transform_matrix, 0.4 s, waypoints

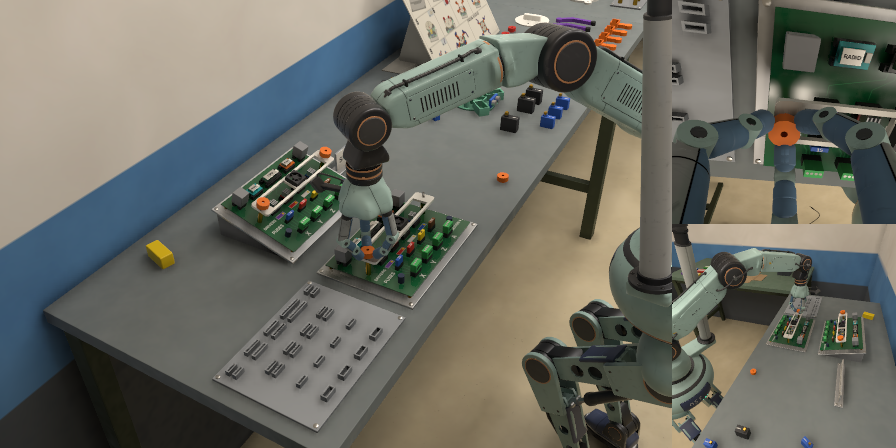R 222 595 68, -1 0 -100, -11 -99 0, 18, tips 0 -17 146, 15 9 147, -15 9 146. Base. Camera -500 1229 820, 64 -50 -59, -65 -76 -6
matrix: 0.993 -0.114 -0.006 0.222 -0.114 -0.993 0.002 0.595 -0.006 -0.001 -1.000 0.068; gripper: 0.018; thumb: 0.000 -0.017 0.146; index: 0.015 0.009 0.147; middle: -0.015 0.009 0.146
base: 0.000 0.000 0.000

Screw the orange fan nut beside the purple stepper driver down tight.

matrix: 0.970 0.245 -0.009 0.222 0.245 -0.970 0.008 0.595 -0.006 -0.010 -1.000 0.069; gripper: 0.030; thumb: 0.000 -0.024 0.146; index: 0.021 0.013 0.147; middle: -0.021 0.012 0.147
